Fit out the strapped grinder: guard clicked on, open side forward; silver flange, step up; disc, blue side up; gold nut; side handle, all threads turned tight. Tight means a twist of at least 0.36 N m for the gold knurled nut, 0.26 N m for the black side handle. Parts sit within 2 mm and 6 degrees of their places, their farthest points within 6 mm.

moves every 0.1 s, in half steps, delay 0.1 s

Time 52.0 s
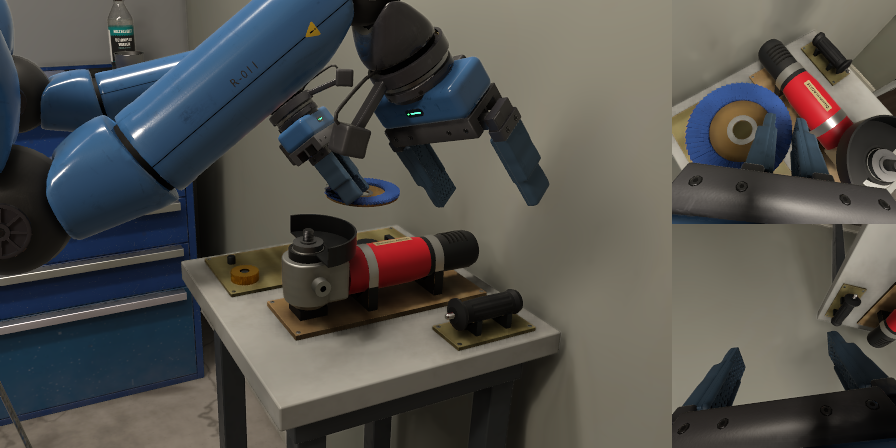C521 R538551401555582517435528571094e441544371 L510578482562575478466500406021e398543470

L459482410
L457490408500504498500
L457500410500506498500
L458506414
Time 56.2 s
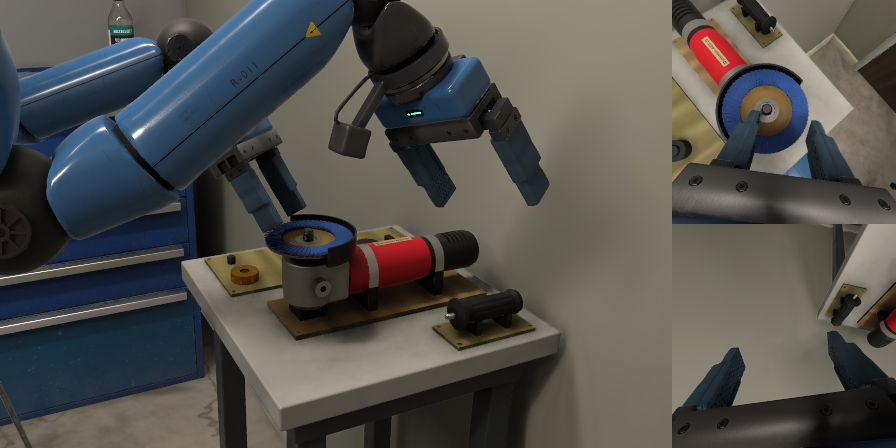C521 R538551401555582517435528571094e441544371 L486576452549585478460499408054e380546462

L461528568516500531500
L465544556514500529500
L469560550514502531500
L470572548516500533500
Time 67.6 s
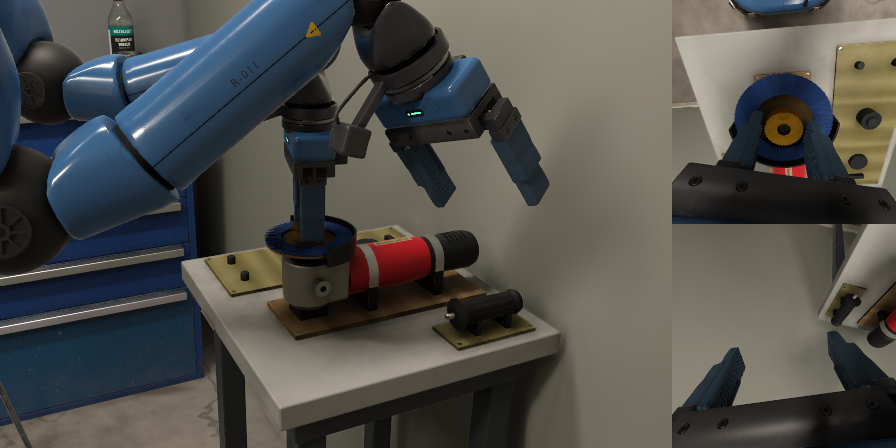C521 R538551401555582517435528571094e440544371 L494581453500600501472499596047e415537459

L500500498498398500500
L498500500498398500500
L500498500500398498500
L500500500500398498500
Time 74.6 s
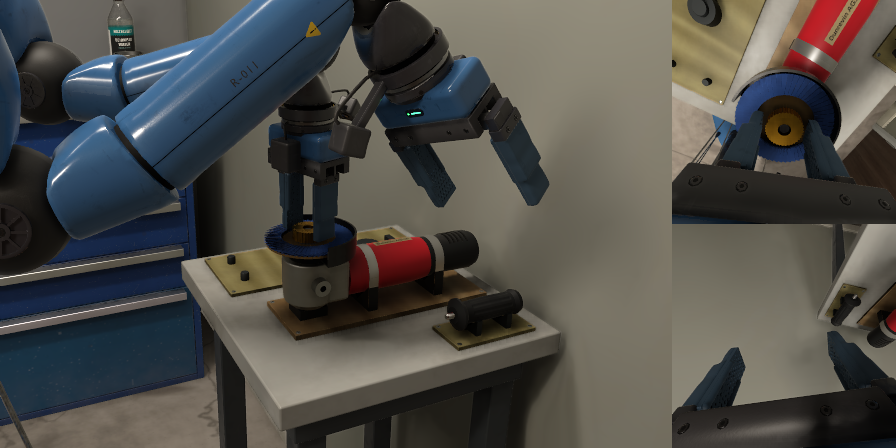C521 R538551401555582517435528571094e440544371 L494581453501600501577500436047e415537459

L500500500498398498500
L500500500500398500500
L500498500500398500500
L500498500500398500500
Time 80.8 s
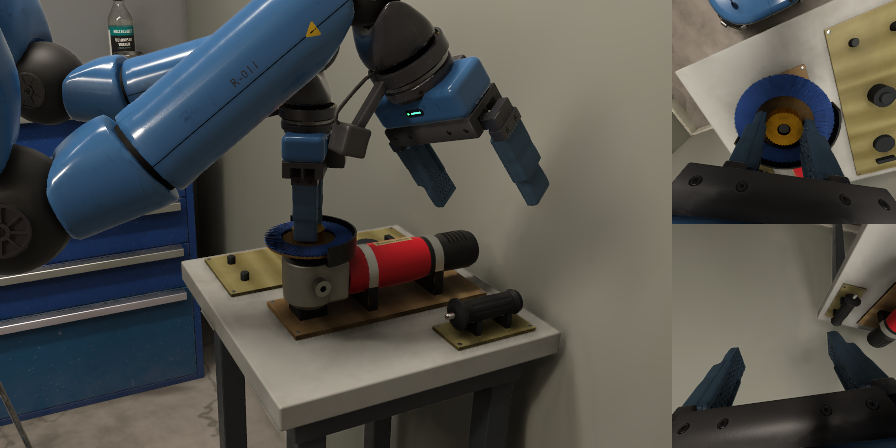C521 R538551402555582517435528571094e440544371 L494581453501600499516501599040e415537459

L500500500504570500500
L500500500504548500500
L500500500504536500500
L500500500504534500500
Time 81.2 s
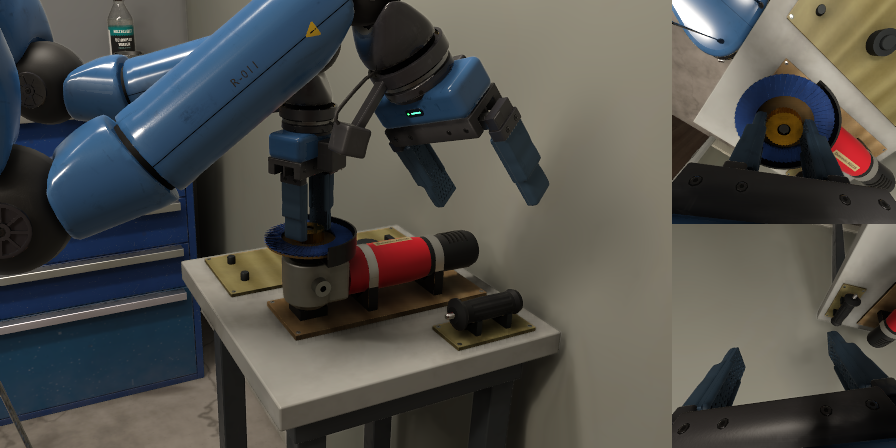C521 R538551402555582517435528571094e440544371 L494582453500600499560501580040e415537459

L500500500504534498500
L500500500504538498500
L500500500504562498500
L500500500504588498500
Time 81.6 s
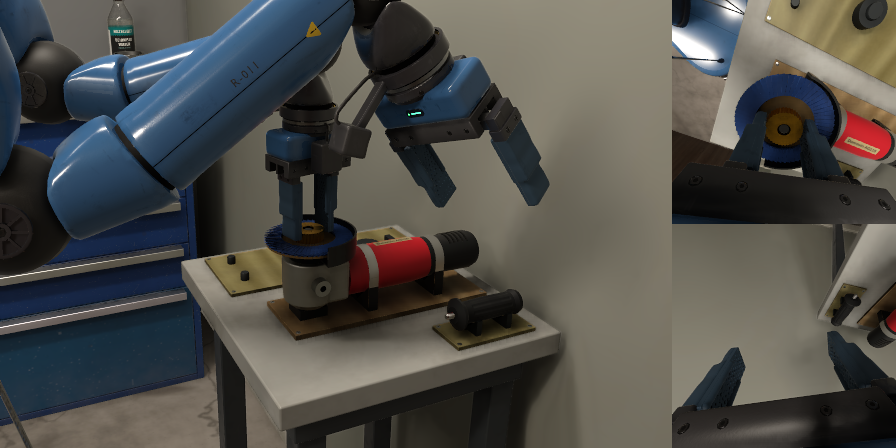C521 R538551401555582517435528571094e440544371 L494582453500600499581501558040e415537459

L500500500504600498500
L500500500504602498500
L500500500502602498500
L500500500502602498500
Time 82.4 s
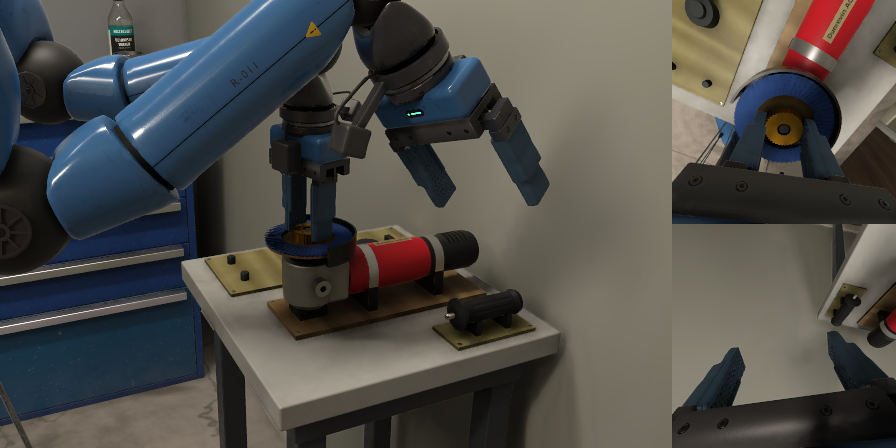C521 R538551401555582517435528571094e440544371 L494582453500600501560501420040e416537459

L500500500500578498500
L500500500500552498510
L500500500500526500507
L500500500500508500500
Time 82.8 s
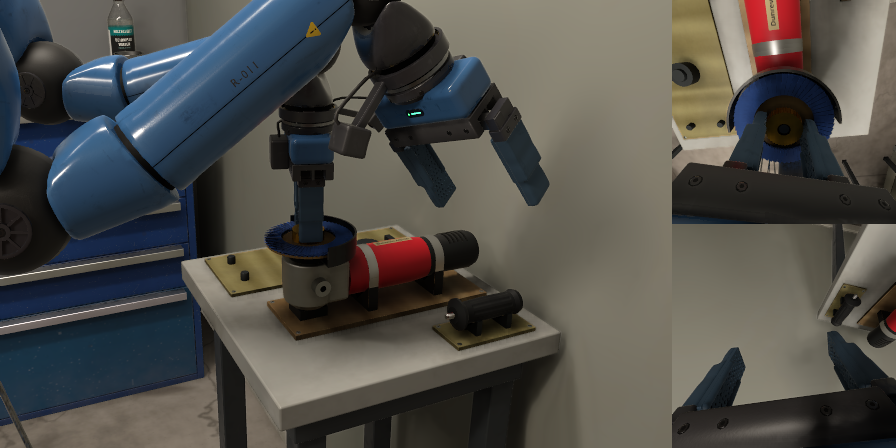C521 R538551401555582517435528571094e440544371 L494582453500600501513501401040e415537459

hold
hold
hold
L500500500500496498500
L500498500500474498500
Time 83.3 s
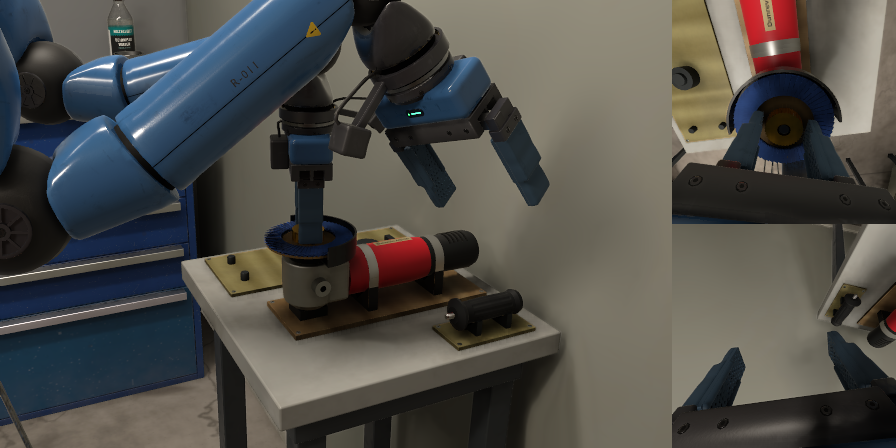C521 R538551401555582517435528571094e440544371 L494582453500600501512501401047e415537459

L498498500500448500500
L498500500498424500500
L500500500498406500500
L500500500500398500500
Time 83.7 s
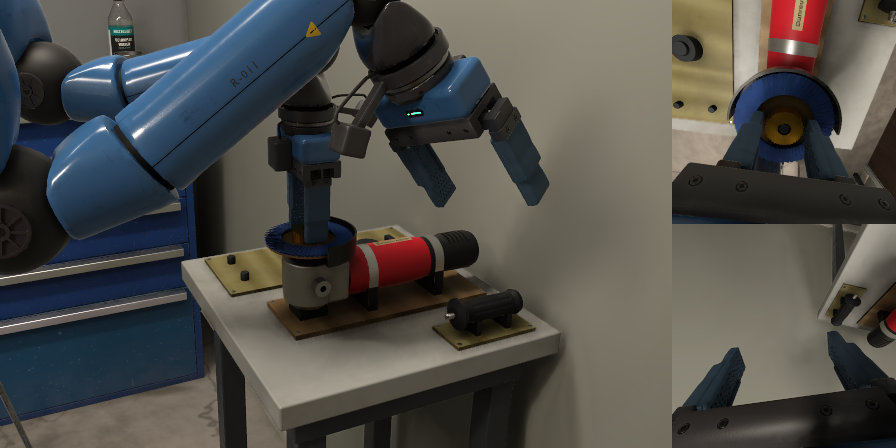C521 R538551401555582517435528571094e440544371 L494582453501600501547500412047e415537459

L500500500500398500500
L500500500500398500500
L500498500500398500500
L500498498500396498500
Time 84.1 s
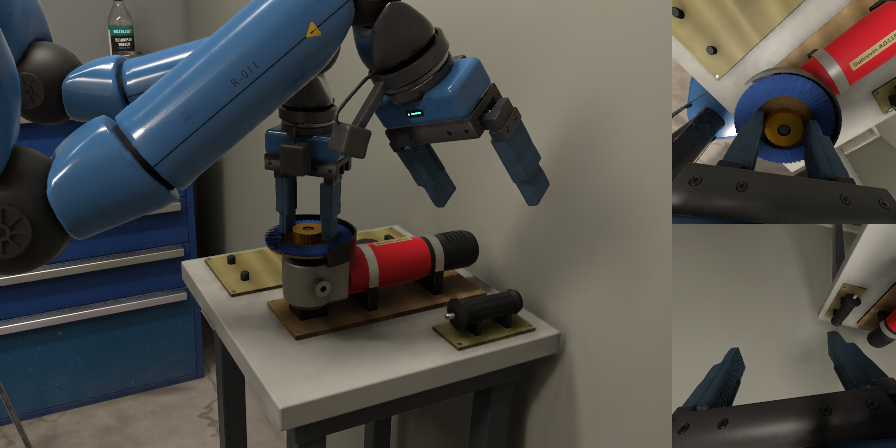C521 R538551401555582517435528571094e441544371 L494582453500600501595500470047e415537459

L500500500500396498500
L498500500500398500500
L500500500498398500500
L500500500498398498500
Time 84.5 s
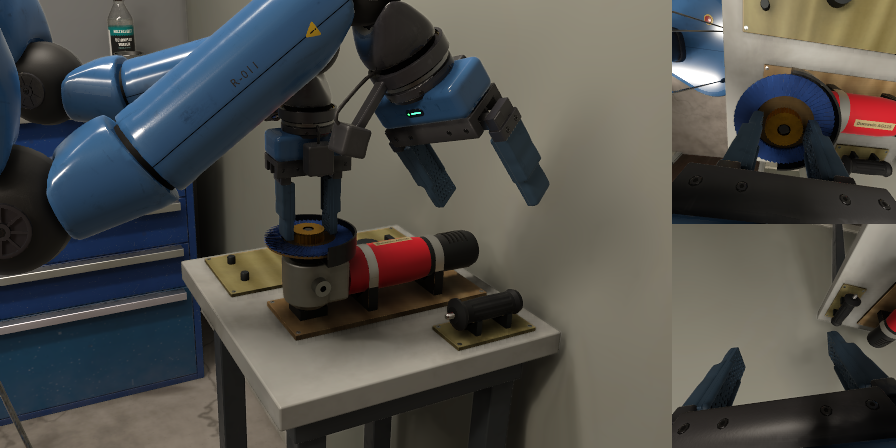C521 R538551401555582517435528571094e440544371 L494582453501600501588499547047e415537459

L500500500500398500500
L500498500500396500500
L500498500500398500500
L498500500500398500500
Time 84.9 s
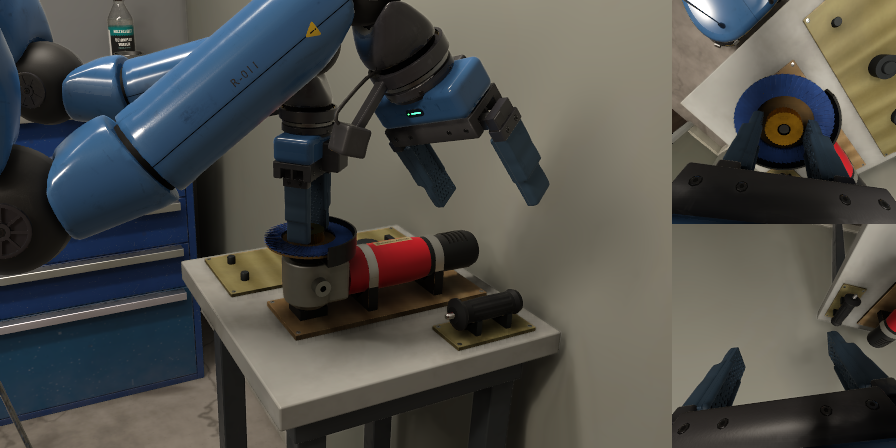C521 R538551401555582517435528571094e440544371 L494582453501600501528499596047e415537459

L500500500498398498500
L500500500498398498500
L498500500500400500500
L498498500500414500500
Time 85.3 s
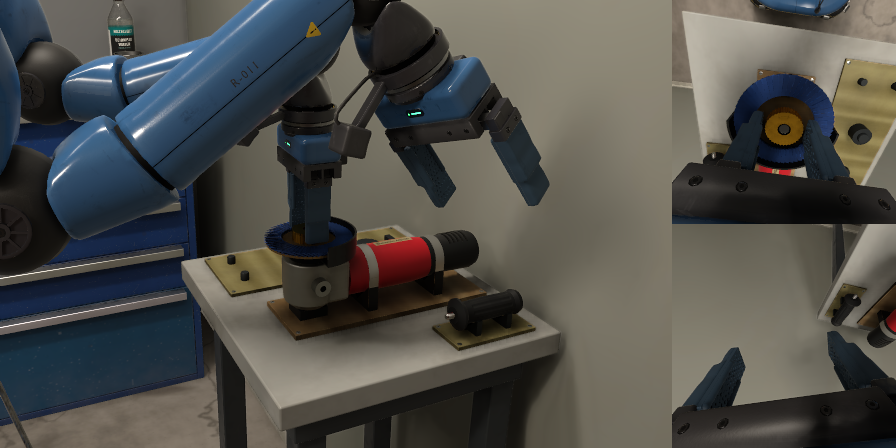C521 R538551401555582517435528571094e440544371 L494582453501600500452500588047e415537459

L500498500500436500500
L500500500500464500500
hold
hold
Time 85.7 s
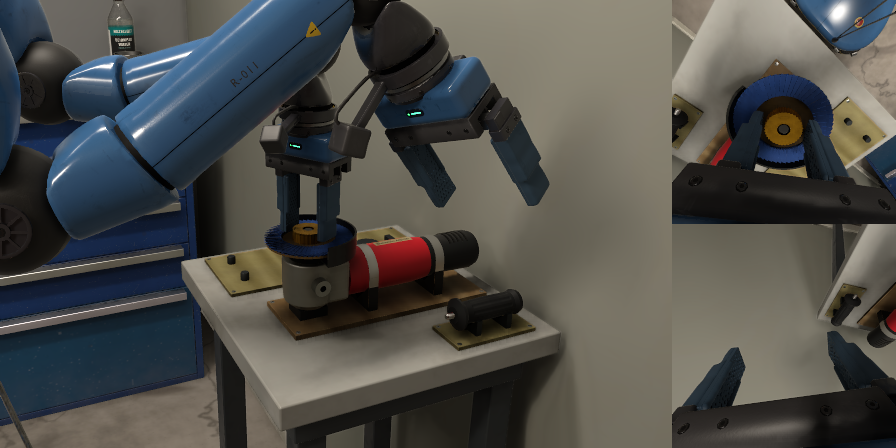C521 R538551401555582517435528571094e440544371 L494582453500600501416500555047e415537459

L500500500500502500460
L500500500500500500460
L500498500500500500460
L500498500500500500460
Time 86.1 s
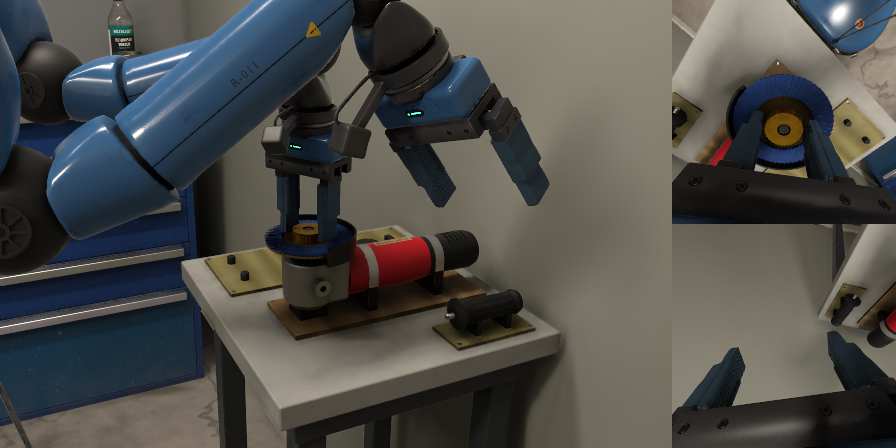C521 R538551401555582517435528571094e440544371 L494582453500600501416500554046e415537459

L500498500500500500490
L500498500500500500490
L500498500500500500490
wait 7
L500496500
hold
hold
L500496500500528500500
L500496500500558500500
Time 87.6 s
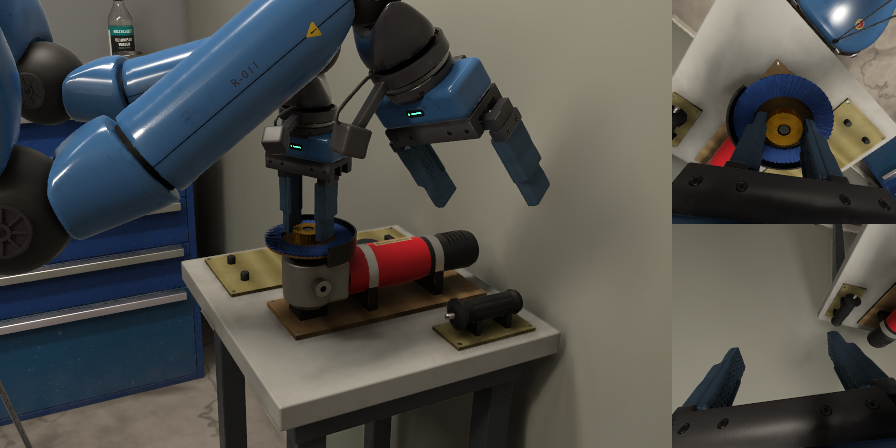C521 R538551401555582517435528571094e441544371 L494582453500600501418500557039e415537459

L500496500500580500500
L500496500500594500500
L500496500500586500500
L500496500500570500500
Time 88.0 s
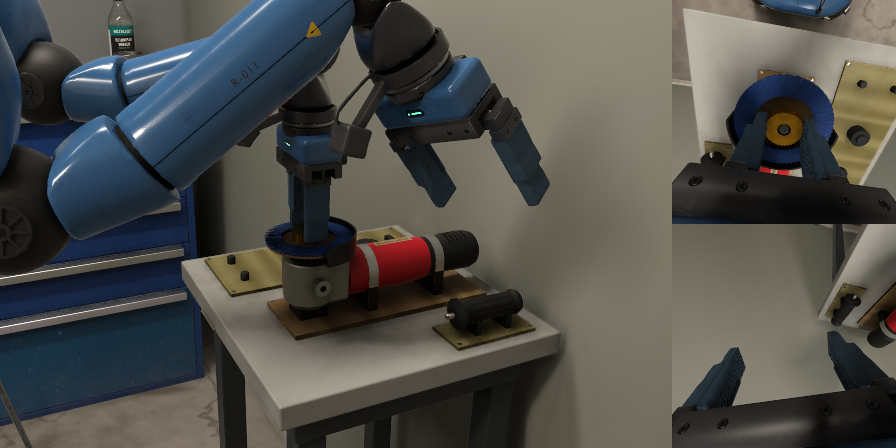C521 R538551401555582517435528571094e441544371 L494582453501600500467500594039e415537459

L500496500500564500500
L500496500502564500500
L500496500502562500500
L500496500502562500500
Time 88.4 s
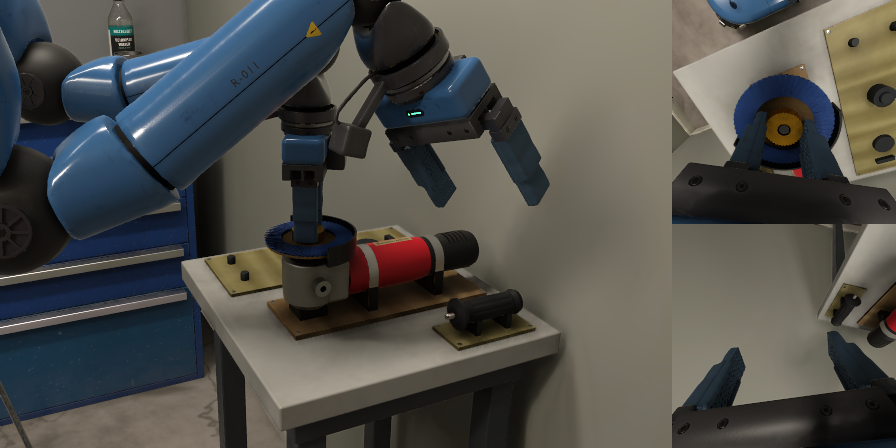C521 R538551401555582517435528571094e441544371 L494582453501600500516500599039e415537459

L500496500502562500500
L500496500502562500500
L500496500502564500500
L500496500502564500500
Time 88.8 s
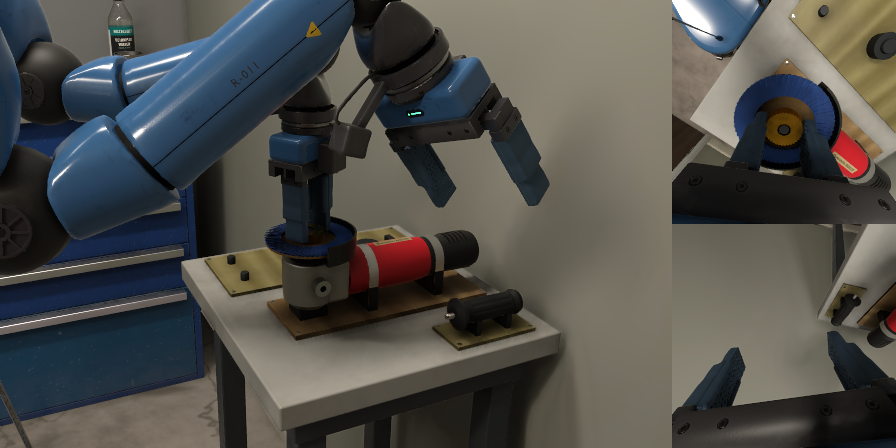C521 R538551401555582517435528571094e440544371 L494582453501600500560500580039e415537459

L500496500502562500500
L500496500502562500500
L500496500502562500500
L500496500502562500500
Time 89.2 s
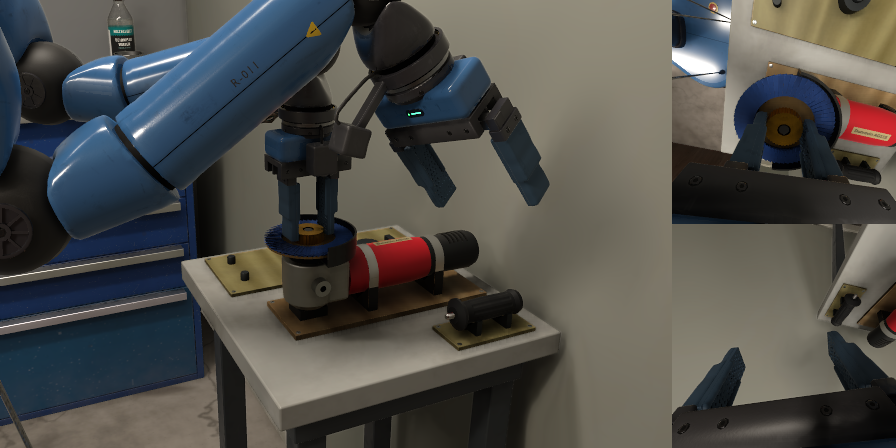C521 R538551401555582517435528571094e440544371 L494582453500600500590500543039e415537459

L500496500504562500500
L500496500504562500500
L500496500502562500500
L500496500502562498500
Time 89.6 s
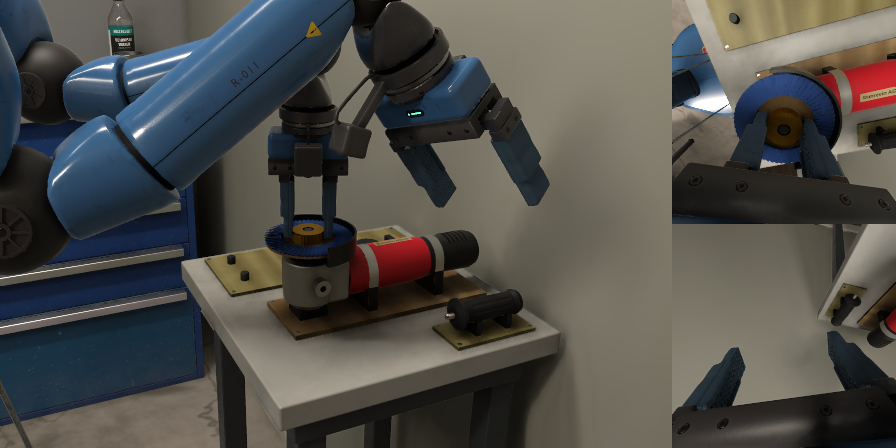C521 R538551402555582517435528571094e440544371 L494582453500600500600500497039e415537459

L500496500502564498500
L500496500502564498500
L500496500502562498500
L500496500502562498500
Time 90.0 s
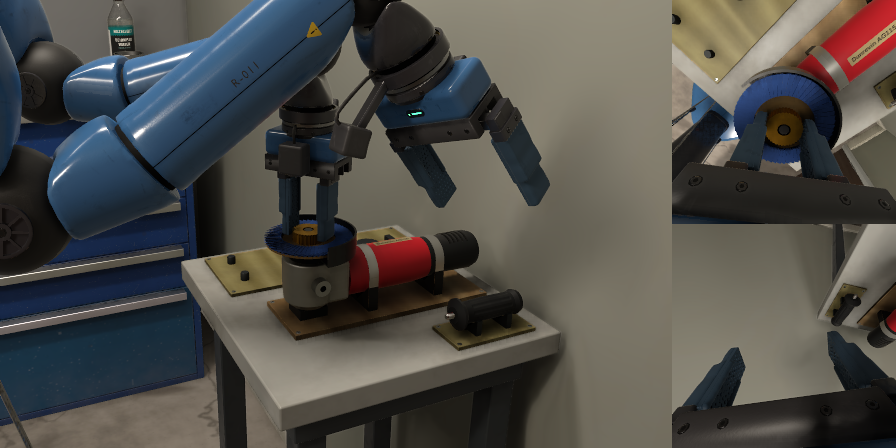C521 R538551401555582517435528571094e441544371 L494582453500600500587500450039e415537459

L500496500502562498500
L500496500502562498500
L500496500502562498500
L500496500502562498500
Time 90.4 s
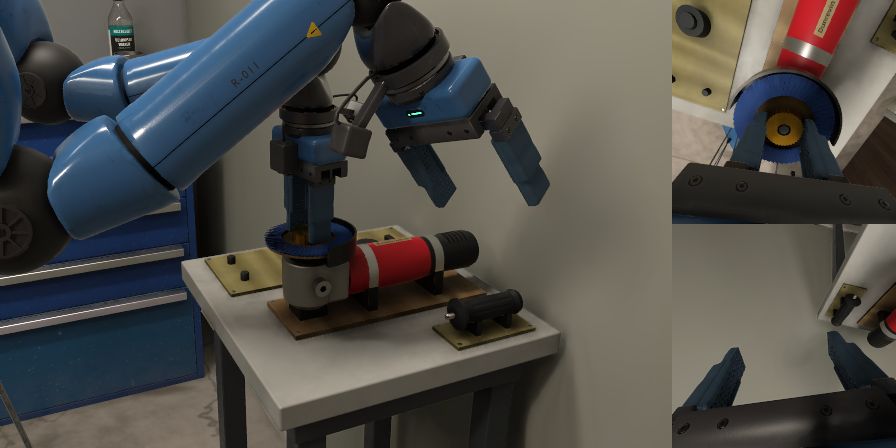C521 R538551401555582517435528571094e440544371 L494582453500600500554500416039e415537459

L500496500502562498500
L500496500502558498510
L500496500502536498508
L500494500502512498500
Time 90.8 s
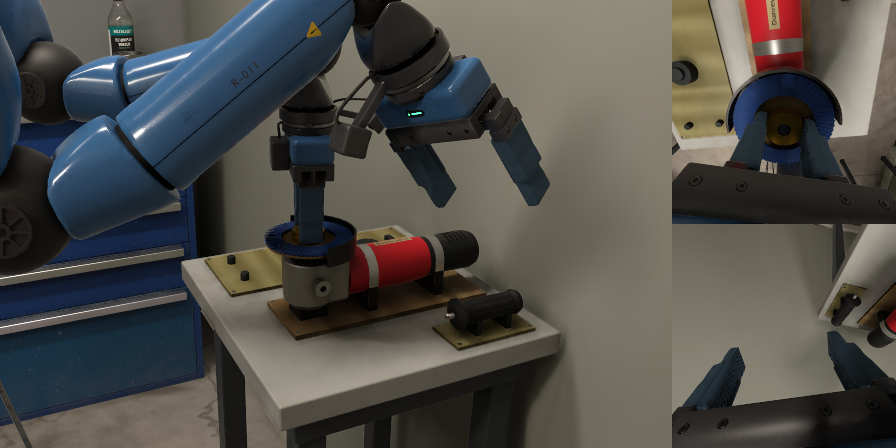C521 R538551401555582517435528571094e440544371 L494582453500600500513500401039e415537459

hold
hold
hold
L498502500500496500500
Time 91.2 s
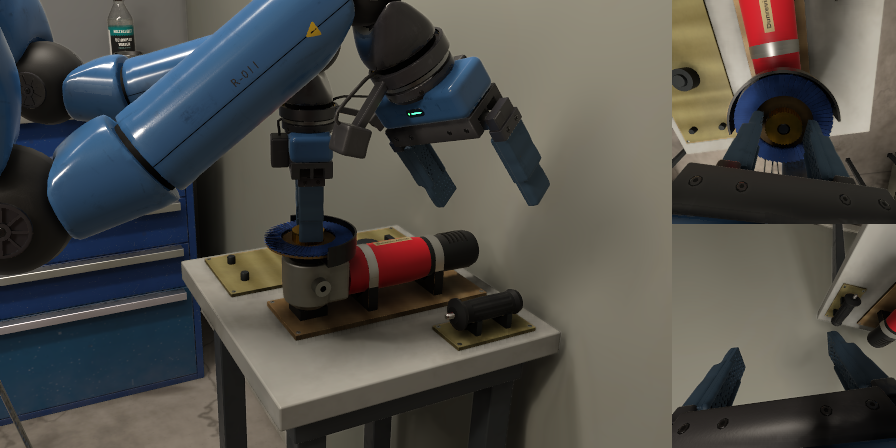C521 R538551401555582517435528571094e441544371 L494581453501600501511500401047e415537459

L498502500500474500500
L500502502500446500500
L500500500500420500500
L500498500500402500500
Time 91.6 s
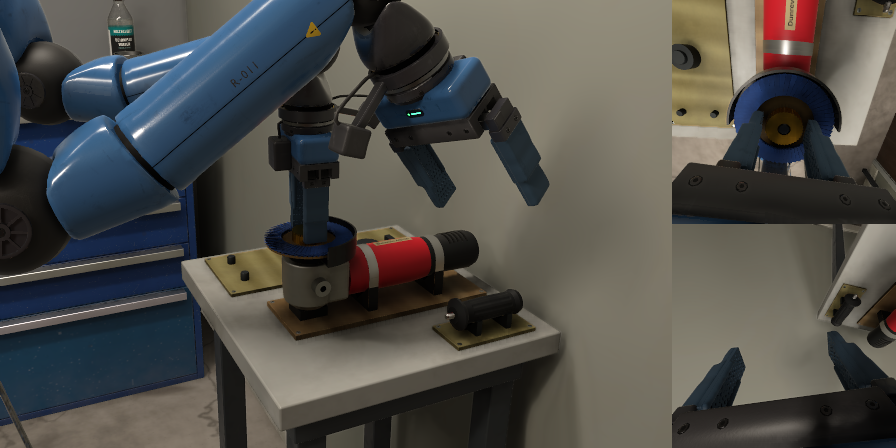C521 R538551401555582517435528571094e440544371 L494582453501600501540500408047e415537459

L498498500500394500500
L498500500500392500500
L500500500500392498500
L500500500500392498500
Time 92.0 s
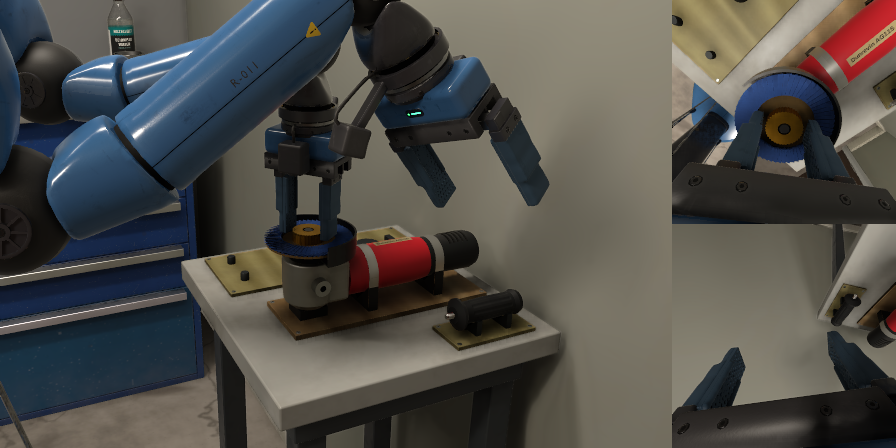C521 R538551401555582517435528571094e440544371 L494582453500600501594500465047e415537459

L500500500498392500500
L500500500498392500500
L500498500500392500500
L498498500500394500500
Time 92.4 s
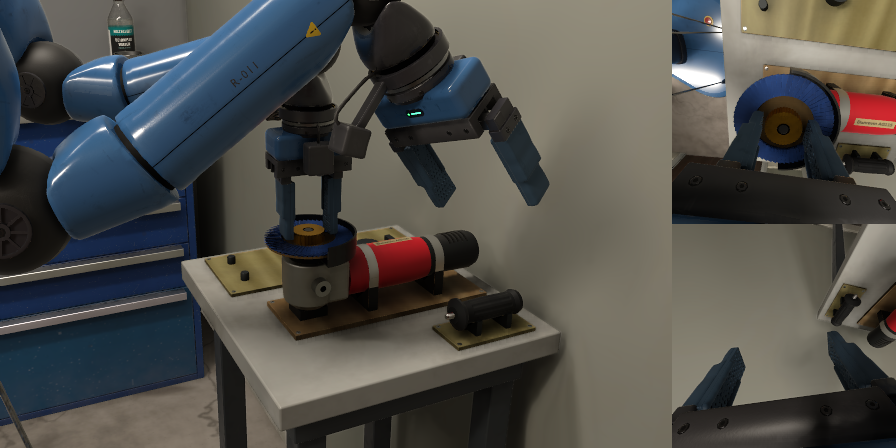C521 R538551401555582517435528571094e440544371 L494582453500600501589499546047e415537459

L498500500500394498500
L500500500500396498500
L500498500498410500500
L500498500498432500500
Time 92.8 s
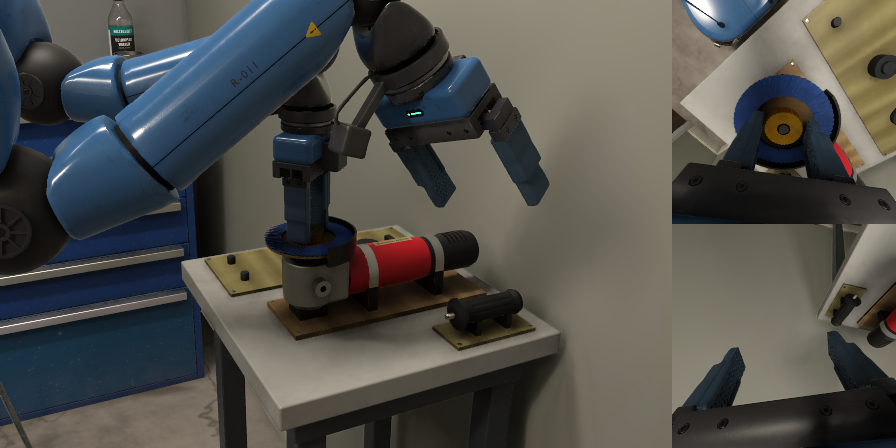C521 R538551401555582517435528571094e440544371 L494582453501600501530499595047e415537459

L500500500500462500500
hold
hold
L500500500500500500460
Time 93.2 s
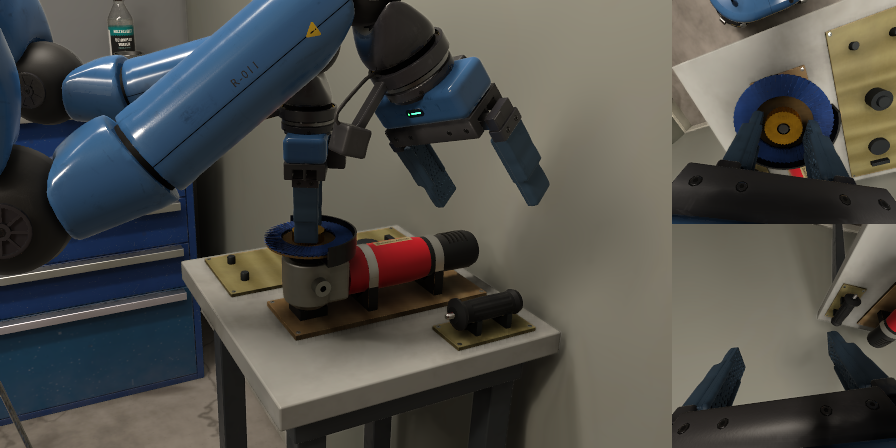C521 R538551401555582517435528571094e440544371 L494582453501600501506499600047e415537459

L500500500500500500460
L500498500500500500460
L500498500500500500460
hold
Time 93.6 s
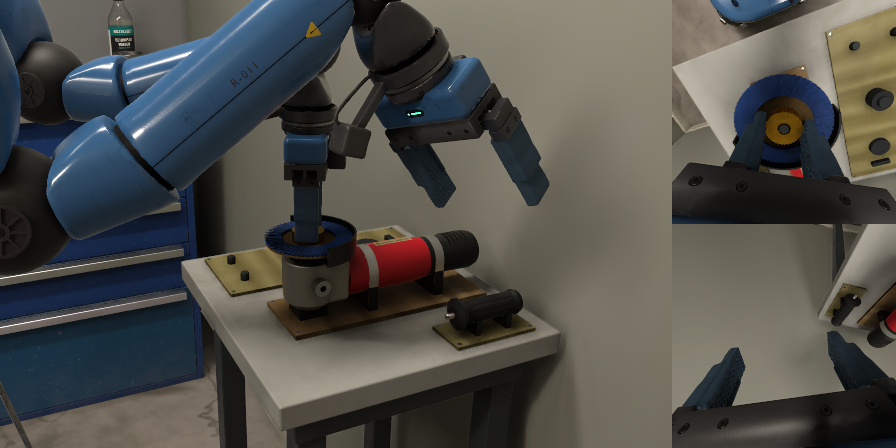C521 R538551401555582517435528571094e440544371 L494582453500600501506499600039e415537459

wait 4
L500498500500528500500
L500498500500558500500
L500498500500582500500
L500498500502598500500
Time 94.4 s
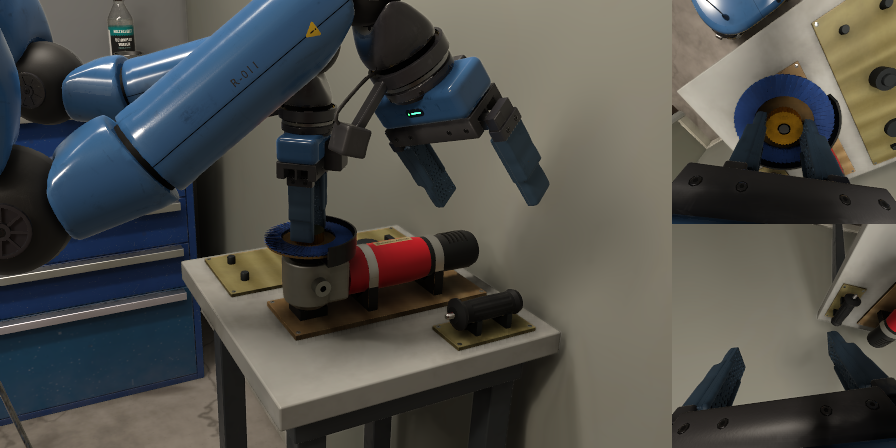C521 R538551401555582517435528571094e440544371 L494582453501600500534499594039e415537459

L500500500500496500500
hold
hold
hold
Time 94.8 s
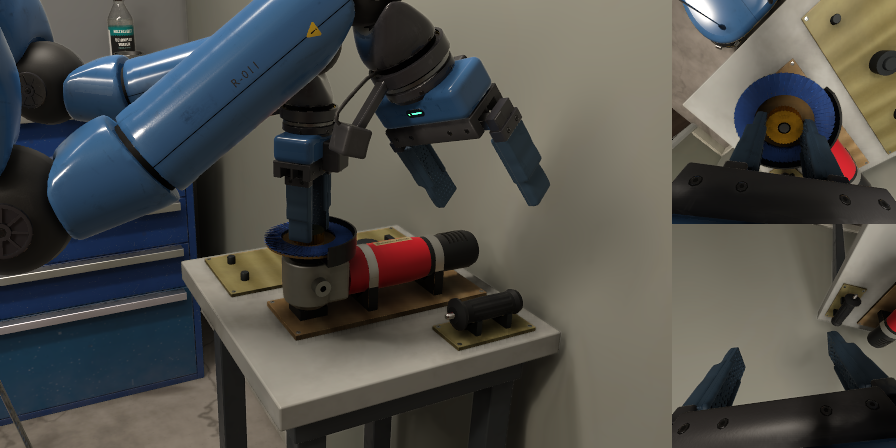C521 R538551401555582517435528571094e440544371 L494582453500600500541500591039e415537459

hold
L498500500500512500500
L498500500500522500500
L498500500500524500500
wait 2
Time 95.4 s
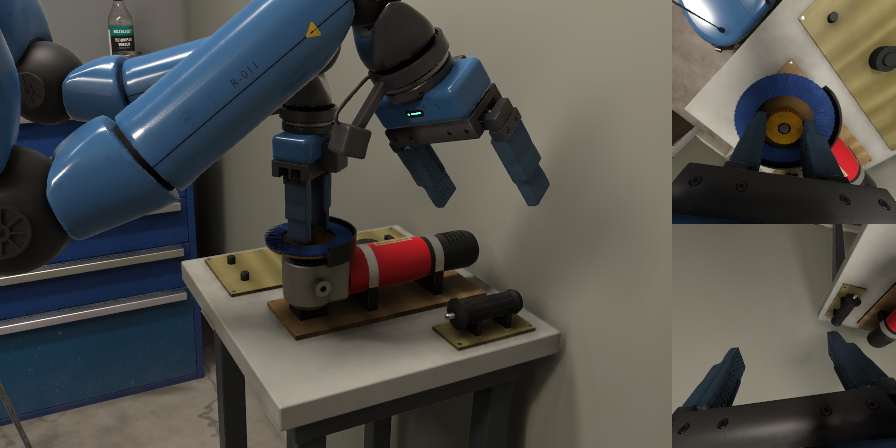C521 R538551401555582517435528571094e440544371 L494582453501600500545500590039e415537459

L498500500500514500510
L498500500500514500507
hold
hold
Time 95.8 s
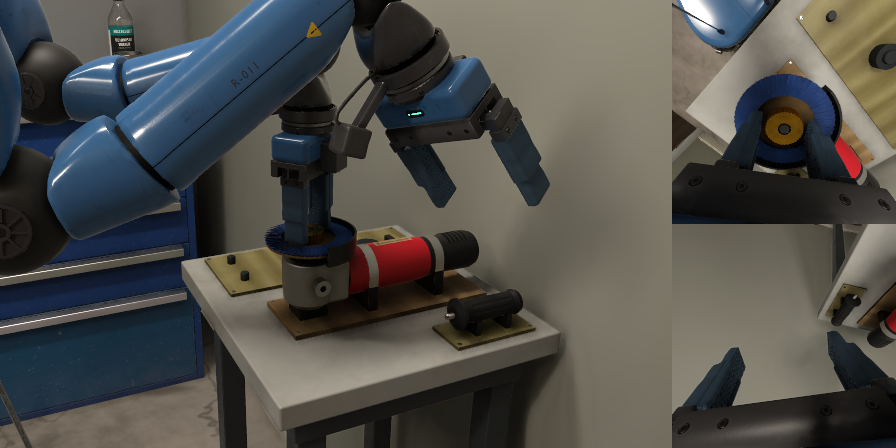C521 R538551401555582517435528571094e440544371 L494582453501600500547500588049e415537459

hold
hold
hold
hold
R503504510500502504460 L500484502
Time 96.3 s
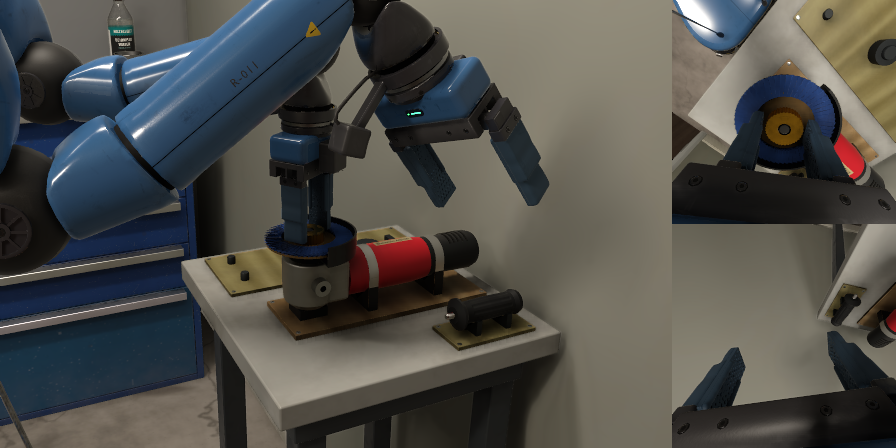C521 R538551401555582517435528571094e440544371 L494582453501600500550500587046e415537459

R507508524500506508460 L498470508502500498500
R514516543501510512460 L494464534506500492500
R519524559501512518500 L489464563509502484500
R520528573499514524463 L486460583511504479500
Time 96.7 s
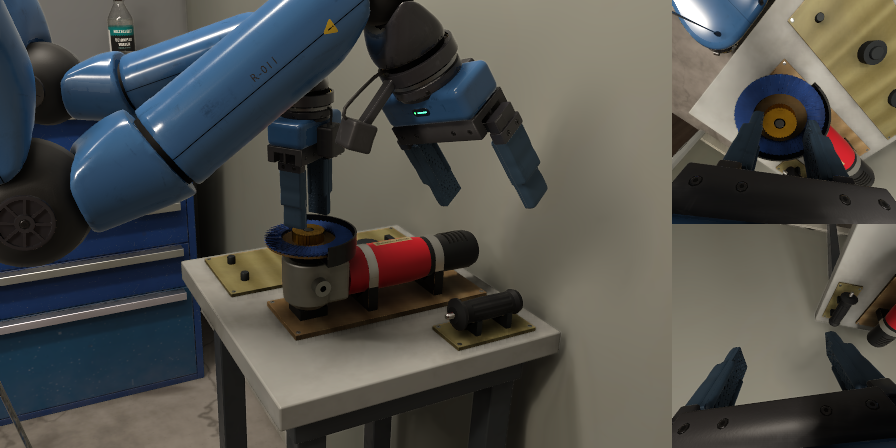C521 R540553407551585515437524574083e445543374 L493576456504600502550497586046e414538460

R522530581499518526500 L485458593511504477500
R524532583501518526500 L485458595513504475500
R524532581501518526500 L485458593515504475500
R524530579501518524500 L485456591513504475500
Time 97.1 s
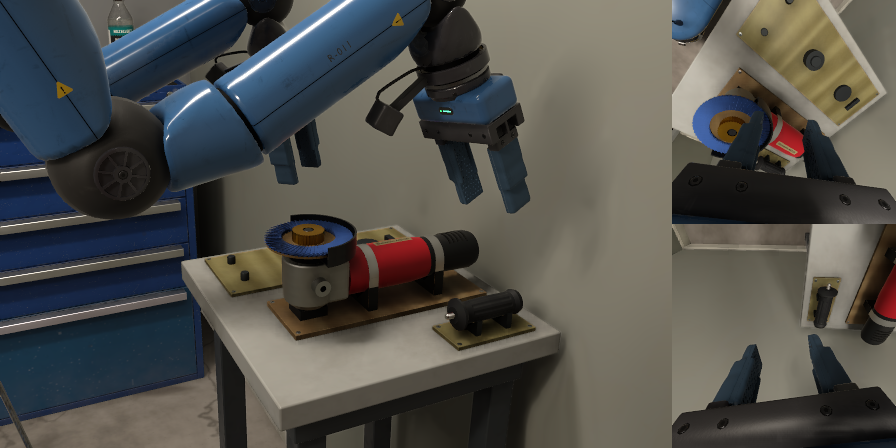C521 R545560424535593510443513581054e459536384 L490567476521597510551480584046e404541465

R522526575501516524500 L485456591513504475500
R517522565501514520500 L485456591513504477500
R515518553503512516500 L485458589513504477500
R512514537503508512500 L486462577513502479500
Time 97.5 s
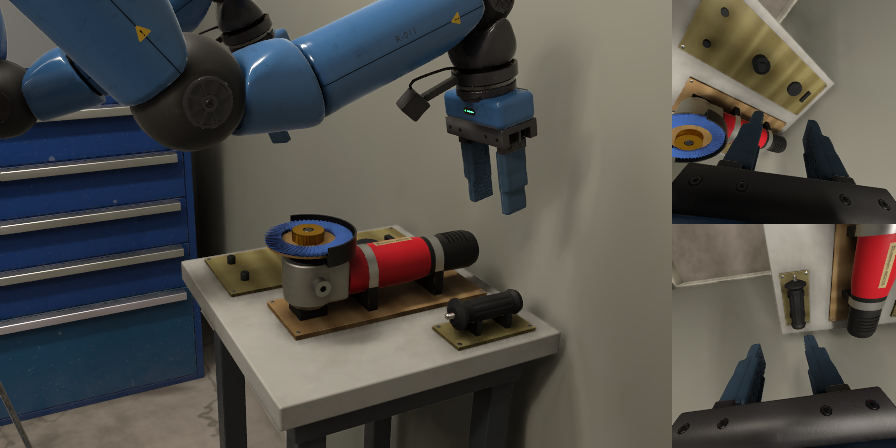C521 R549566440518598506453504588046e472525396 L487558496539590518548463579046e396544468

R507508522500504506500 L489468561509502484500
R502502508500502502500 L492478542507502488500
L495486526506502492500
R500500498 L499492512
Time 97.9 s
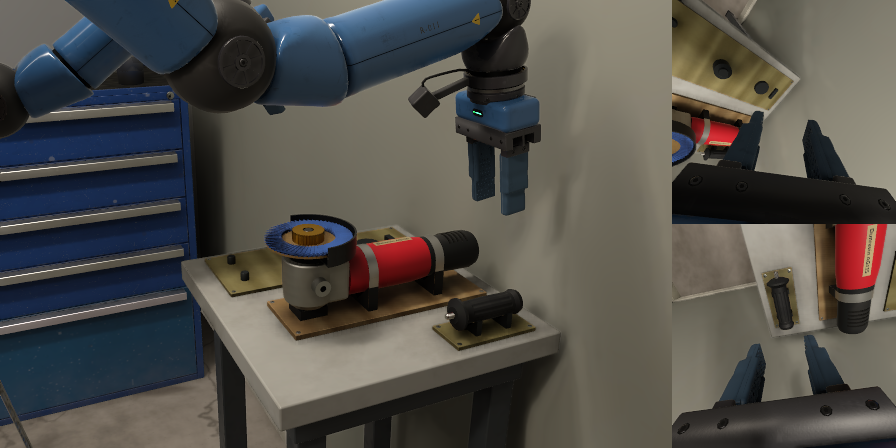C521 R551569446513599506457501590046e477519400 L484551511551583523544451575046e392544470

hold
L500500500
hold
hold
